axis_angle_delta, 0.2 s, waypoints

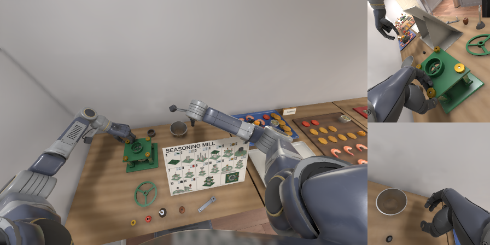R 524 -139 222, 0 0 -100, 93 -36 0, 32, tips 15 23 124, 24 70 125, 6 70 126, -10 40 66, -21 39 60. L 510 251 135, 0 1 -100, 13 99 1, 30, tips 16 -24 125, 24 -69 125, 6 -69 125, -10 -41 61, -22 -40 56. Base. Camera 110 -12 761, 61 -10 -79, -17 -99 0

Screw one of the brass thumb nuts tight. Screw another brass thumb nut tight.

right position: -0.1 0.0 0.0; gripper: 3.1; thumb: 0.0 0.0 0.0; index: 0.0 0.0 0.0; middle: 0.0 0.0 0.0; ring: 0.0 0.0 0.0; little: 0.0 0.0 0.0
left position: 0.0 0.0 0.1; rotation: -0.01 0.01 1.00 24.1; gripper: 3.0; thumb: -0.1 0.0 0.0; index: 0.0 0.0 0.0; middle: 0.0 0.1 0.0; ring: 0.0 0.0 0.2; little: 0.1 0.0 0.2
base: 0.0 0.0 0.0
